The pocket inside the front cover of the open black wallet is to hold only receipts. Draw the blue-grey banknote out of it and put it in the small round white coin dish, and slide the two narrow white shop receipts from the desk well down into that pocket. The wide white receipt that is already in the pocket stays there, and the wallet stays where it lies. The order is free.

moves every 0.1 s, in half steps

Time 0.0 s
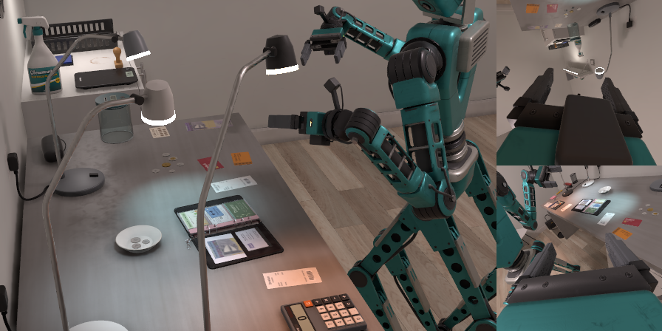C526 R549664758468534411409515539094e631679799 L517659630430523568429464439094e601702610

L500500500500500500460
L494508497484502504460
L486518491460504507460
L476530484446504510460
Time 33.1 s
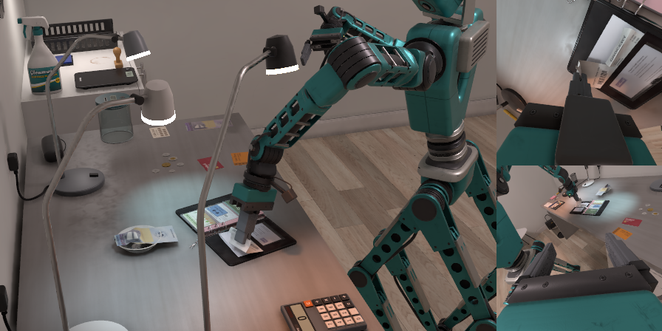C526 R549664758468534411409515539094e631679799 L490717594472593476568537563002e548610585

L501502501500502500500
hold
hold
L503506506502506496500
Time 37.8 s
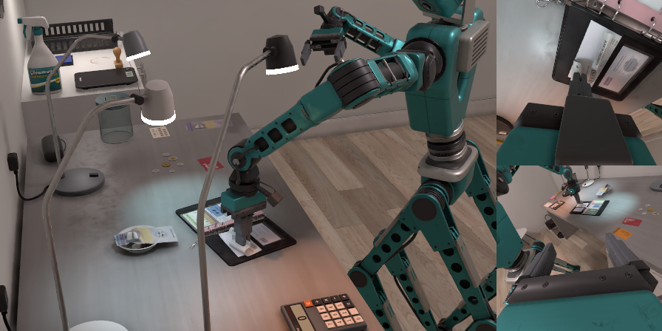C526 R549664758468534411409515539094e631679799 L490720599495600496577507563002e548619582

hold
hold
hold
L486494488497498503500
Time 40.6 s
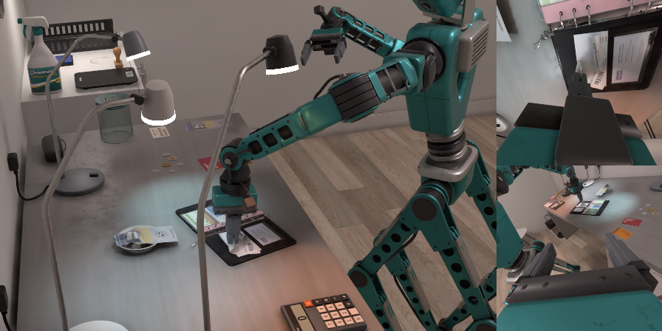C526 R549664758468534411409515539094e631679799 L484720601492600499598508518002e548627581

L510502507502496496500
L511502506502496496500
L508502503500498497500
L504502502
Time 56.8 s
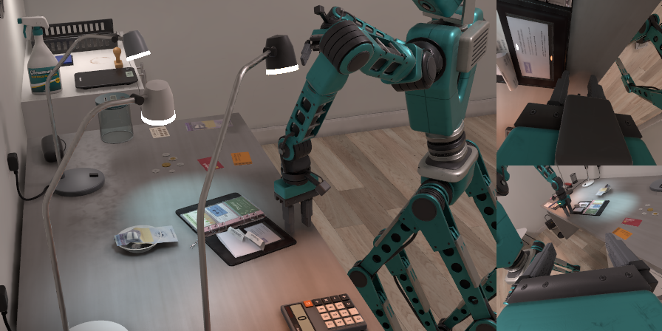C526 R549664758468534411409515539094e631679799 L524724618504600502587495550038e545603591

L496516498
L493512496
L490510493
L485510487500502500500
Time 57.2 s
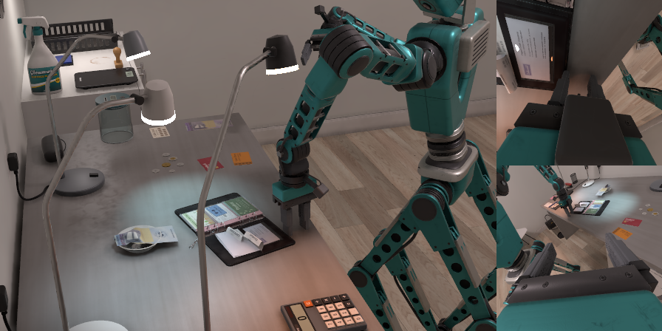C526 R549664758468534411409515539094e631679799 L522725618503600502587496549037e545606590

L483510483500506500500
L485508481499506499500
L488508481499506499500
L489508483501506499500
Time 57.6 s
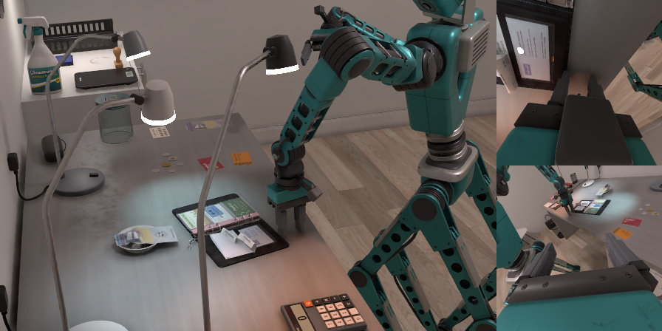C526 R549664758468534411409515539094e631679799 L519725615503600502589496545037e545606589

L492508483501506499500
L492508483499506499500
L493508484499506499500
L492508486500506497500
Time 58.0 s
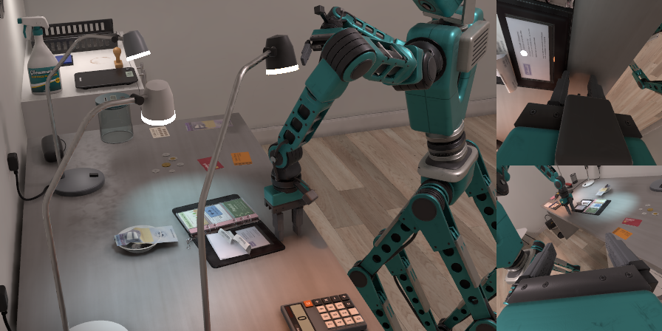C526 R549664758468534411409515539094e631679799 L517725612503600502592496540037e546607588

L492508486500504497500
L495508489
hold
hold
L500500494
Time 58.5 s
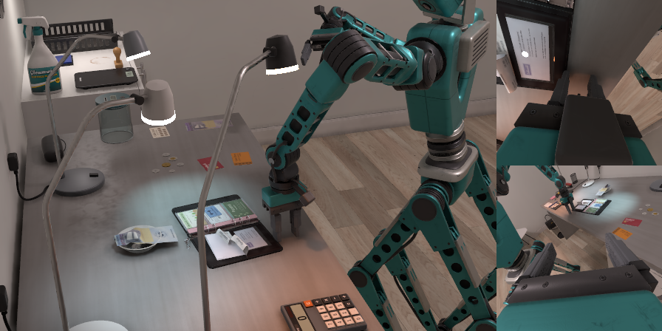C526 R549664758468534411409515539094e631679799 L516725611503600502592496538037e546607587

L499490493499500501500
L497468494493500513500e501452527
L494444497489500524500e500416552
L493422498488500528500e515404560
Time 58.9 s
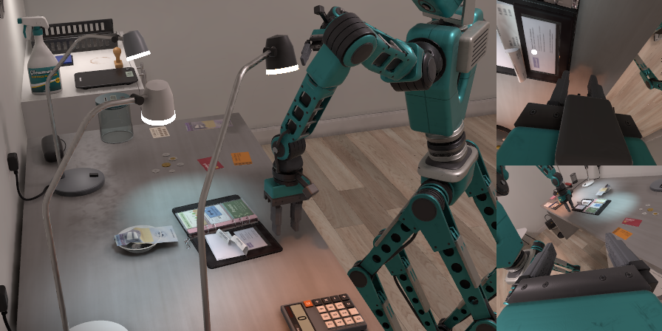C526 R549664758468534411409515539094e631679799 L515718610494600497592507538038e547597593

L493412498487500529500e540412545
L493424498487500529500
L493444498488500528500
L494472497492500518500
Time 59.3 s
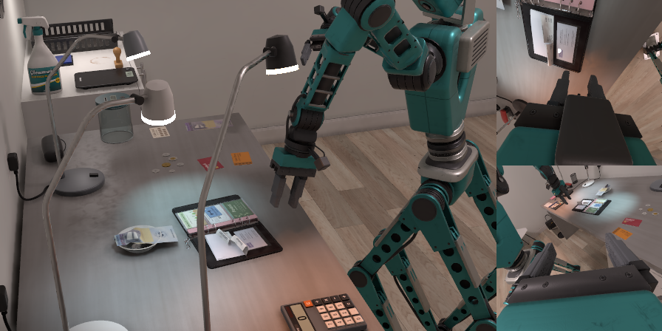C526 R549664758468534411409516538094e631679799 L514701610472595488588531536038e558584597

L496492498
hold
hold
hold
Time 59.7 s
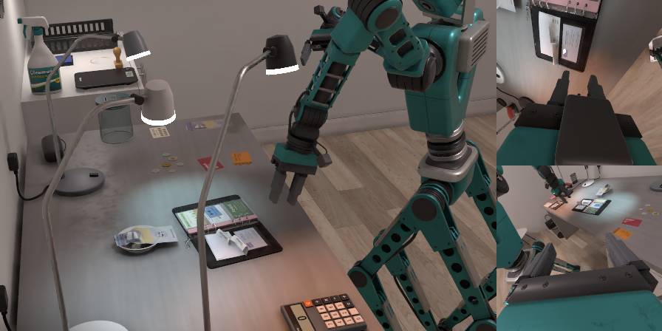C526 R549664758468534411409515539094e631679799 L513700609469594487587533536038e559584596

hold
L500500500
hold
hold
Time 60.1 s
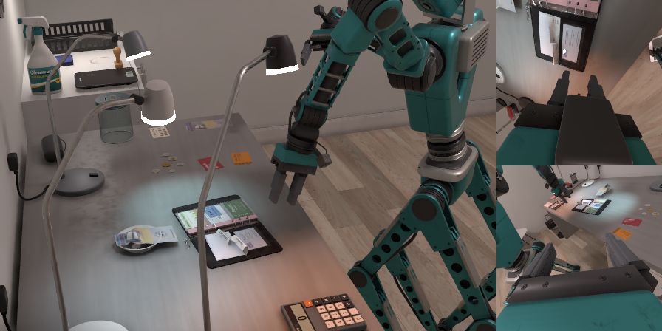C526 R549664758468534411409515539094e631679799 L513700609469594487587533536038e559584596

hold
hold
hold
hold
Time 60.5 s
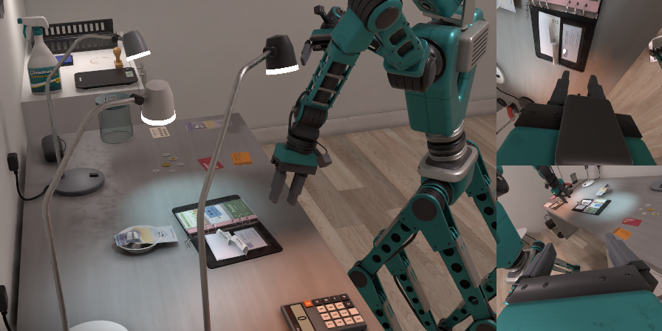C526 R549664758468534411409515539094e631679799 L513700609469594487587533536038e559584596

done
